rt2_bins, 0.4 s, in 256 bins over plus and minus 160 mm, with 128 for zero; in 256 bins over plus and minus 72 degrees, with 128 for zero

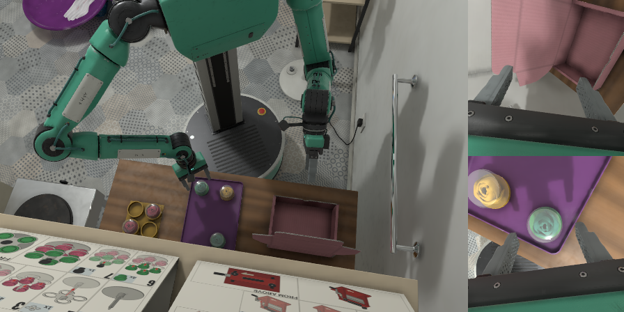R 384 -244 67, 30 4 -95, 13 -99 0, 76. L 573 86 315, 67 -32 -67, -60 29 -74, 86. Base. Camera 870 -200 1380, -37 8 -92, 36 93 -6

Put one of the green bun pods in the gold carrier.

0 136 129 106 128 128 128 79 128 128 128 128 128 128 56 128 128 128
